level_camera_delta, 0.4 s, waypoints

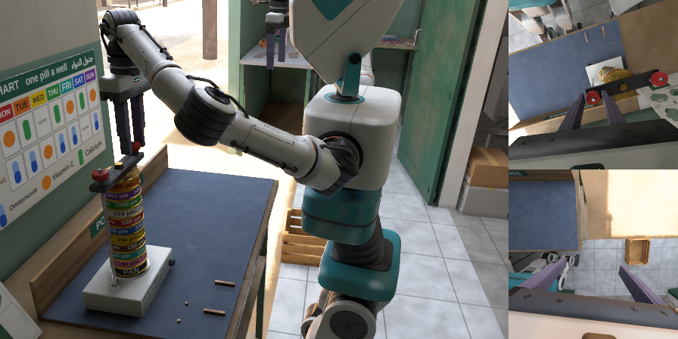R 86 317 1553, 0 100 0, 33 0 94, 128. L -263 383 918, 0 100 0, -32 0 -95, 42. Base. Camera 1596, 1 43 90, 100 -3 0

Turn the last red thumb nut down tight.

R500500500 L501500500500391500500
